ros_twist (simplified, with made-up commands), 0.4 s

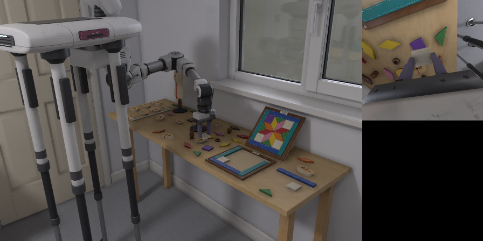R 444 -369 85, 0 1 -100, -97 23 0, 44. Base. Camera -738 -1277 741, 69 62 -36, 66 -75 -4

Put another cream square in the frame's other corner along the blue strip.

twist: {linear: {x: -0.093, y: -0.310, z: -0.038}, angular: {x: 0.00, y: 0.01, z: 0.06}}
gripper: {position: 0.041}
cmd_vel: {linear: {x: 0.000, y: 0.000}, angular: {z: 0.000}}
